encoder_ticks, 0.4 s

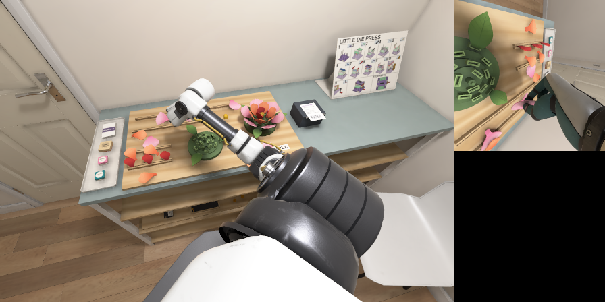R joints 15 34 99 41 -73 -83, 535 -421 138, 52 -47 -71, 35 88 -33, 0, tips 14 37 123, 17 49 124, 6 45 63, -10 43 56, -22 41 51. Torso joints 446. Base. Head -53 53. Camera 36 -65 691, 36 -48 -80, -80 -60 0
2223,2438,3175,2517,1216,1108,0,14,37,123,17,49,124,6,45,63,-10,43,56,-22,41,51,446,0,0,2048,1444,2647

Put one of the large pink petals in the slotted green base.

2124,2445,3320,2378,1023,946,0,18,45,121,18,43,122,6,45,63,-10,43,56,-21,41,51,446,0,0,2048,1444,2647
